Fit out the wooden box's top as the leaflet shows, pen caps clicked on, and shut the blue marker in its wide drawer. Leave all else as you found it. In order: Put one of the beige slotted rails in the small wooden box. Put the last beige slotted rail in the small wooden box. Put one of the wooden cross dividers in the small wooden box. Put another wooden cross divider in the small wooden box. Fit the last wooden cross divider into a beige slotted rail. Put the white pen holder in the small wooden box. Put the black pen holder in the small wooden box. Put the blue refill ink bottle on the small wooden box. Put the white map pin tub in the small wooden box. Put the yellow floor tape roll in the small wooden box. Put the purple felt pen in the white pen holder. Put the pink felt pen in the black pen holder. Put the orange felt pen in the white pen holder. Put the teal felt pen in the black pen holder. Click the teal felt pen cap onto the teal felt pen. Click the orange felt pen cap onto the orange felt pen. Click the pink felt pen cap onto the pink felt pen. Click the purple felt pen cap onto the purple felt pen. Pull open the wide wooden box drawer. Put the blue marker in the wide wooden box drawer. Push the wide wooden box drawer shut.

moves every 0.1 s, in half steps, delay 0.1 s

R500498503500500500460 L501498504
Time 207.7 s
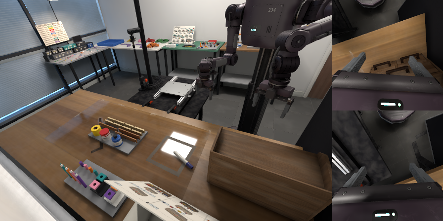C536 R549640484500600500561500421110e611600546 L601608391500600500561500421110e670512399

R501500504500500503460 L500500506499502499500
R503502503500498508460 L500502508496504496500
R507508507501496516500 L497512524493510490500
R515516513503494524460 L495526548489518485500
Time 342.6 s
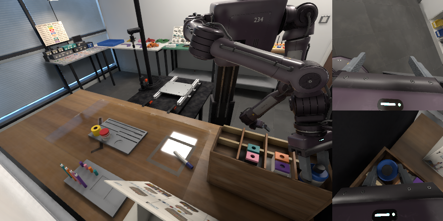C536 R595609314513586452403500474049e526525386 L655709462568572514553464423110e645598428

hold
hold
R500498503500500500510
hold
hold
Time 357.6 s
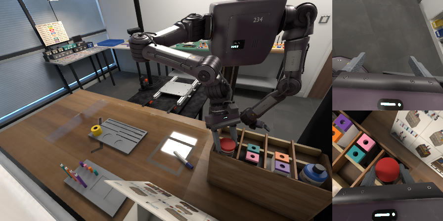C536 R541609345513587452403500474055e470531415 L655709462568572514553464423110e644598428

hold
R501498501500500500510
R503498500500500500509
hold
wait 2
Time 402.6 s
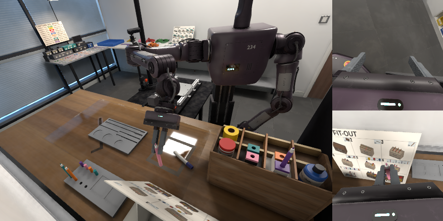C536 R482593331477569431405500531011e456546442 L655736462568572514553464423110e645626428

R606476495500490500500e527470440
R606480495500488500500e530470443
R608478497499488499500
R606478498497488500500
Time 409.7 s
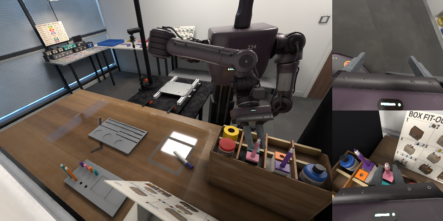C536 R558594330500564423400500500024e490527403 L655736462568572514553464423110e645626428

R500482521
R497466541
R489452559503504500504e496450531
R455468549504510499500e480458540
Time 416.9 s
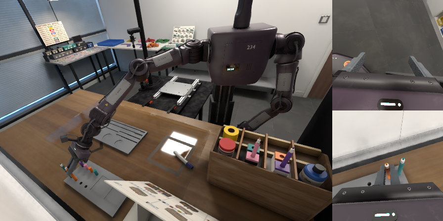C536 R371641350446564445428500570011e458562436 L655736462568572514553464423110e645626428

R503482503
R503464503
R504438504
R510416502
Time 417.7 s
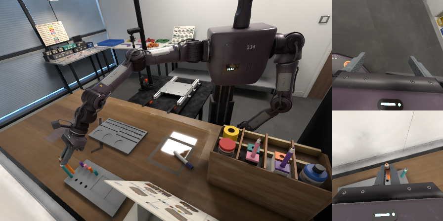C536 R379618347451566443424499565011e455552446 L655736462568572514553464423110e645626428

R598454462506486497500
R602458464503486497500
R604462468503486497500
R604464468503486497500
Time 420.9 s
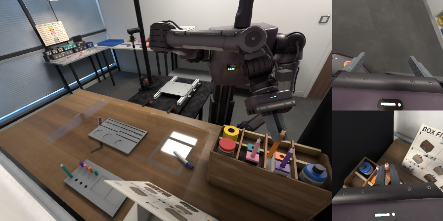C536 R569579324513567427401501484011e491523404 L655736462568572514553464423110e645626428

R558500520493484501500
R529502514494488500500
R510500508
hold
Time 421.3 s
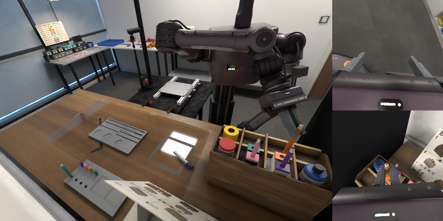C536 R581579328520564426404500474011e497523401 L655736462568572514553464423110e645626428

R500498503
hold
hold
hold
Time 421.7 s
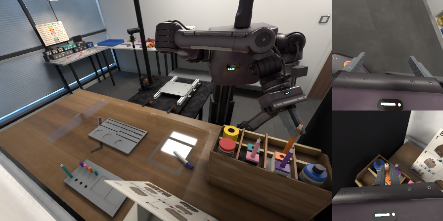C536 R581579328520564426404500474011e496523401 L655736462568572514553464423110e645626428

R497500503
R497502503
hold
hold
hold
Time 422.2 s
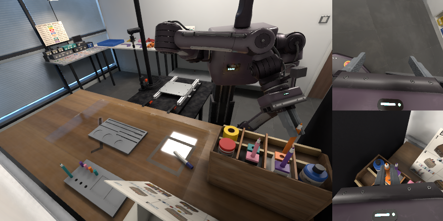C536 R580580328520564426404500474011e496523401 L655736462568572514553464423110e645626428

R496498504497500494500
R494500505492500488500
R488506508488500481500e457524515
R485510511487500477500e447530521
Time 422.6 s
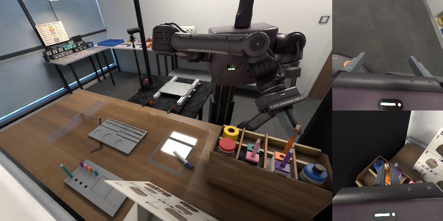C536 R580580328524560424404505474011e493524402 L655736462568572514553464423110e645626428

R488512511490498480500
R493514507492500488500
R498510504
hold
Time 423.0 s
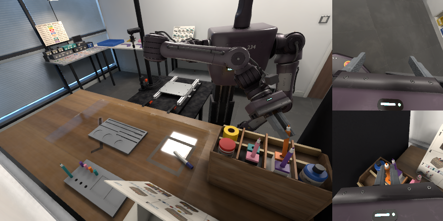C536 R577583330531551420405515473011e484530405 L655736462568572514553464423110e645626428

hold
hold
R500500503
R500504503
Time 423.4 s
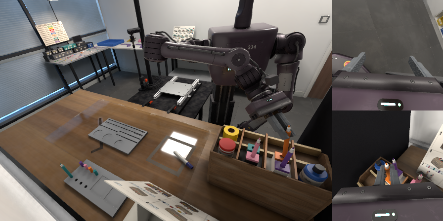C536 R577583330531551420405515473011e484531405 L655736462568572514553464423110e645626428

R500506503
R498504504
R496502504
R494500505
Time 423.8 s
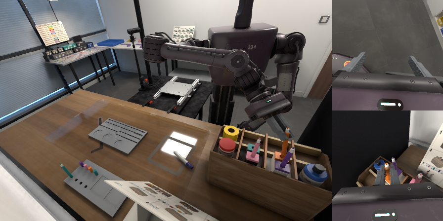C536 R577585330531551420405514473011e484531405 L655736462568572514553464423110e645626428

R494500505
R500502503503498503500
R507502499505498509500
R510500496507500510500
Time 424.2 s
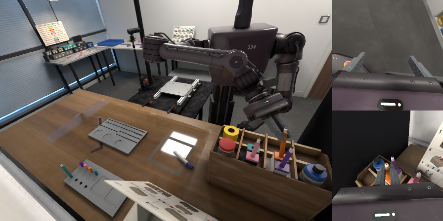C536 R576585330530553421405513472011e483532405 L655736462568572514553464423110e645626428

R511502498507502510500
R510502499505500512500
R509502498505500512500
R507502499507500510500
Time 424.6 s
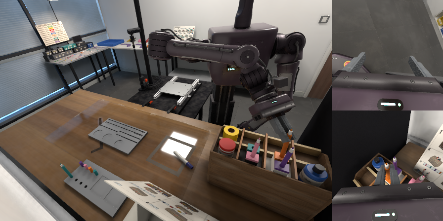C536 R578586329525559423404506473011e489529402 L655736462568572514553464423110e645626428

R507502499505500509500
R507502499505500509500
R507504499504500507500
R504508502
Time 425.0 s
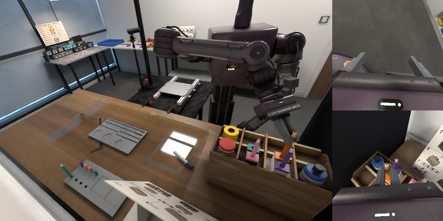C536 R580587328521564426404501473011e495527400 L655736462568572514553464423110e645626428

R500510503
R498510504
R499510501
R499510501
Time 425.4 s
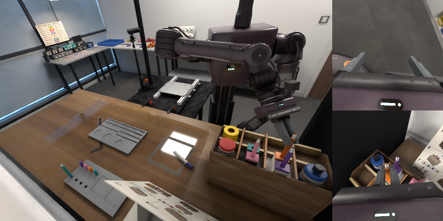C536 R580589328521564426404500473011e496527399 L655736462568572514553464423110e645626428

R500508503
R500508503
R500510503
R500510503
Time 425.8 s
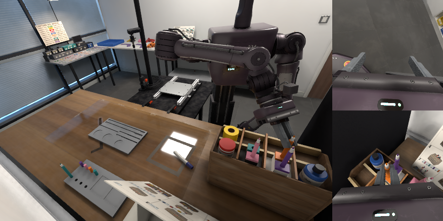C536 R580592328521564426404500473011e496528399 L655736462568572514553464423110e645626428

R500510503
R500508503
hold
hold
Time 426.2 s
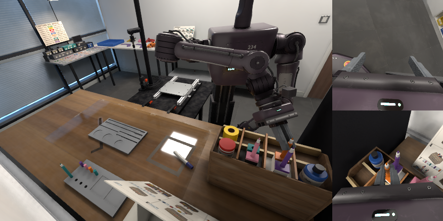C536 R580594328521564426404500473011e496530398 L655736462568572514553464423110e645626428

R500498503500500500513
hold
hold
hold
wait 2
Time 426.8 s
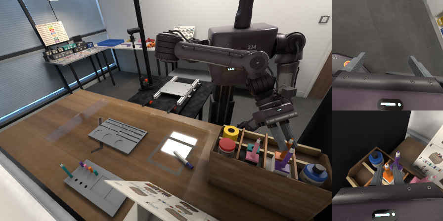C536 R580594328521564426404500473024e496530398 L655736462568572514553464423110e645626428

hold
R498490513
R495480524e495484510
R485464543500502500500
R472454558503506500504
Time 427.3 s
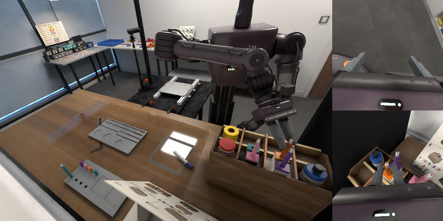C536 R580592330521564426404500473024e495528399 L655736462568572514553464423110e645626428

R440470546506514500500
R405496524510520502500
R388516507510522502500e443510538
R387524500507522502500e440516541
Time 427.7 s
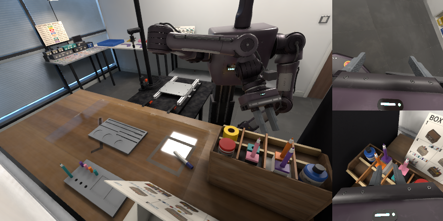C536 R567586339514567427402501482028e487525406 L655736463568572514553464423110e645626428

R390526497507520502500e443524541
R391528499506518503500e444528545
R391530499504518502500e447530548
R394530499504518502500e452530549
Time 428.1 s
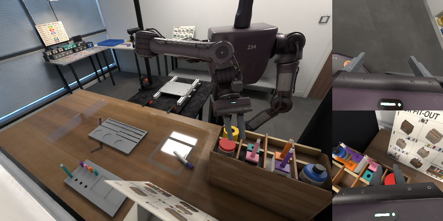C536 R542592338502571429400500497028e474529416 L655736462568572514553464423110e645626428

R394528499503518503500e458530549
R392528500503518503500e462528550
R392530500501518501500
R392528500501518501500
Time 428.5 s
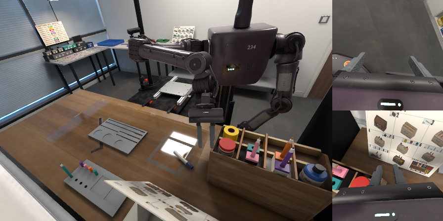C536 R517599337492573432401499511028e464536427 L655736462568572514553464423110e645626428

R394528505503518503500
R394528505500518503500
R395528506500516503500
R395528509500518503500
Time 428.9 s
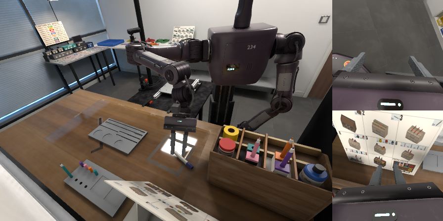C536 R493606337482573434403498524028e457543439 L655736462568572514553464423110e645626428

R395526509498518504500e490516539
R393526510498518504500e492514539
R395524512497518503500e491516532
R396526516497520503500
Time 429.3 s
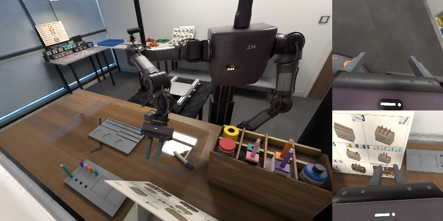C536 R469612339471572437407496537028e455548448 L655736462568572514553464423110e645626428

R394522517496520504500
R394524520497518506500
R396522522497518506500
R394522523496520504500
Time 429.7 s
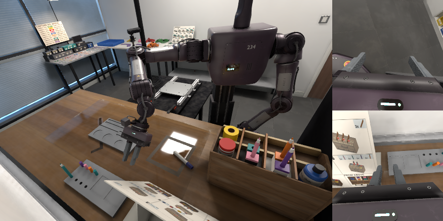C536 R445619342461570441414494550028e453552455 L655736462568572514553464423110e645626428

R394522526494520505500
R397520529494518505500
R398520530491518505500
R396518532491520505500
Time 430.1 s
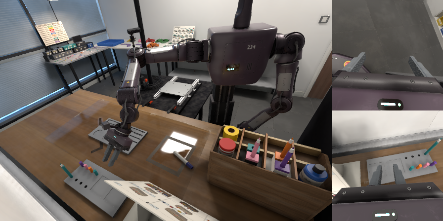C536 R421624347450567445422494563028e453554459 L655736462568572514553464423110e645626428

R398518533493520507500
R398518533490520507500
R396518534488520508500
R398518533488520508500
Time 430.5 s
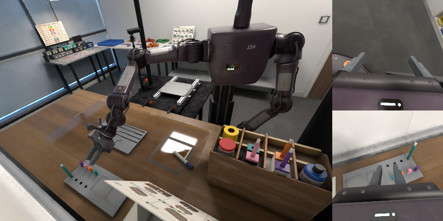C536 R397629354439561449433495574028e453555459 L655736462568572514553464423110e645626428

R405520526488520508500
R416522517488520508500
R442518504490514507500
R468512497493508504500
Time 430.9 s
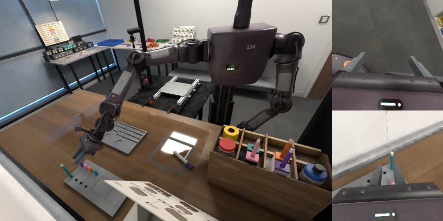C536 R375634360429553455445498584028e454557451 L655736462568572514553464423110e645626428

R487504498497504503500
hold
hold
hold
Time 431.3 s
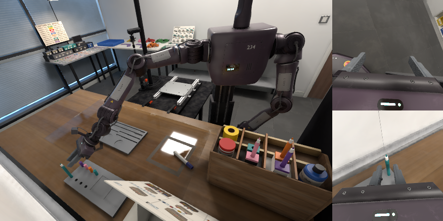C536 R370636359426550456449500586028e455559446 L655736462568572514553464423110e645626428

hold
hold
R506498500
hold
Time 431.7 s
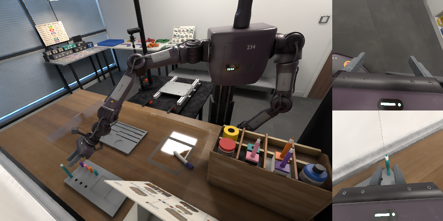C536 R370636359426550456449500586028e455559445 L655736462568572514553464423110e645626428

hold
hold
R499500499
R490504495
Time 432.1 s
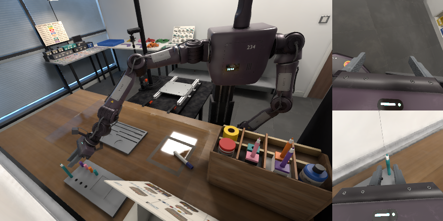C536 R370636359426550456449500586028e455559445 L655736462568572514553464423110e645626428

R481510491
R477514486
R478512488
R485508492
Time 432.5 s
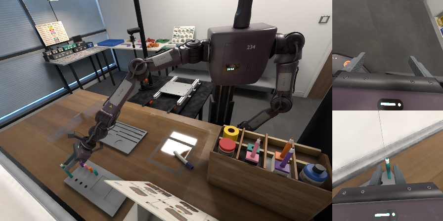C536 R365639356426550456448500586028e457563438 L655736462568572514553464423110e645626428

R492504497
R496500498
hold
hold
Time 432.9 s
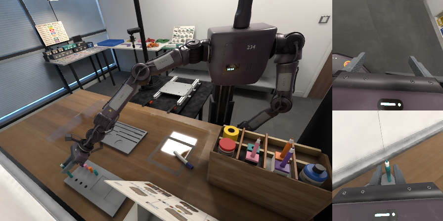C536 R362641354426550456448500586028e460567433 L655736462568572514553464423110e645626428

hold
R503496503499500501472
hold
R504496504500500500500
hold
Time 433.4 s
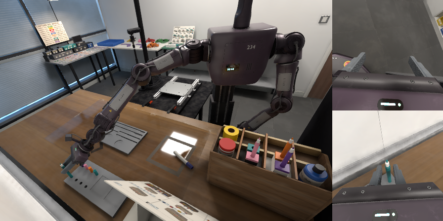C536 R362641354426550455448500586028e460567433 L655736462568572514553464423110e645626428

hold
hold
hold
hold
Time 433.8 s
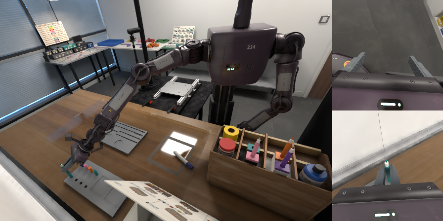C536 R363641354426550455448500586011e460567433 L655736462568572514553464423110e645626428

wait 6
R503482503
R504464502
R507438502501496499500
R516418499506492495500
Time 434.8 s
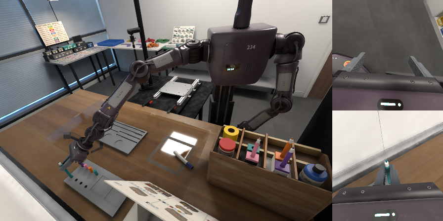C536 R363636354426550455448500585011e459564435 L655736462568572514553464423110e645626428

R538412495510486493500
R563416486513478491500
R580424481513476491500
R592434479513476491500
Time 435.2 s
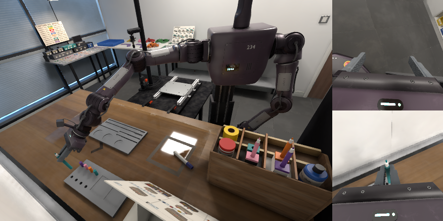C536 R372618352435558451438496578011e454554448 L655736462568572514553464423110e645626428

R599442478510476491500
R602448478510476491500
R603454483509476492500
R606458483507476493500
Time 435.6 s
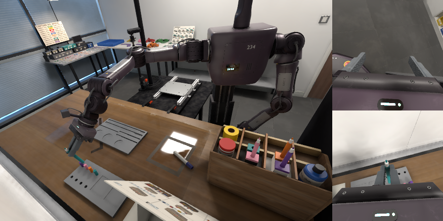C536 R394606347448566445424495565011e453552456 L655736462568572514553464423110e645626428

R608460483507478493500
R610464484507478493500
R613466484505476493500
R613468484505476493500
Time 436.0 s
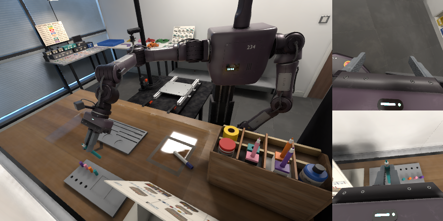C536 R417597343461570440414496551011e453552459 L655736462568572514553464423110e645626428

R613470487503478494500
R613472487503478494500e502486487
R614474489503478494500e504484486
R615476490500478494500e504484486
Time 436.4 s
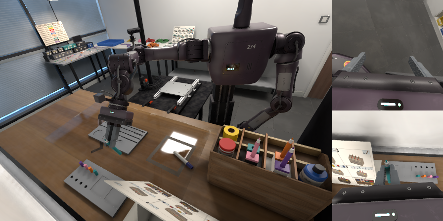C536 R441591340475573436406498535011e453550458 L655736462568572514553464423110e645625428

R614478492499478496500
R614476492499476496500
R614480494499476496500
R615480493497478497500
